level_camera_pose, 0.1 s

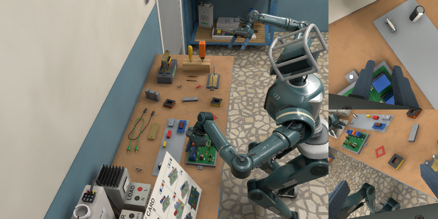R 318 1055 1663, -55 61 -57, -46 34 82, 110. L -7 1268 1060, -43 87 -24, -51 -1 86, 28. Base. Camera 1357, -7 67 74, 99 11 0
R580764666445561443454534582110 L498817515457587476449499586028 B500500500

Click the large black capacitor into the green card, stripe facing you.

R579764666 L485818513449584479460498592031
